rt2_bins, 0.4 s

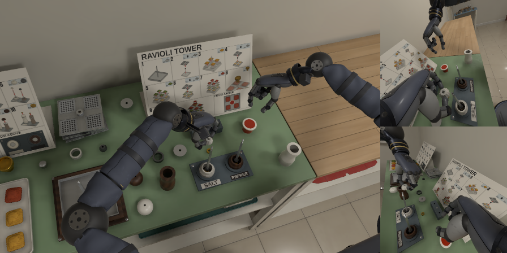R 601 -201 208, -29 35 -89, 77 64 0, 16, tips 15 25 124, 15 69 126, 6 43 74, -10 40 66, -21 39 59. L 541 -2 187, -28 -15 -95, -48 88 0, 12, tips 17 -27 107, 18 -65 108, 6 -44 65, -10 -43 57, -22 -42 52. Base. Camera 158 266 1015, 46 -24 -85, -35 -93 7

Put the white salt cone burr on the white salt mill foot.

0 128 128 128 128 128 128 215 128 128 128 128 128 128 128 128 128 128 128 128 128 128 128 121 124 125 133 133 127 255 128 128 128 128 128 128 128 128 128 128 128 128 128 128 128 128 128 128
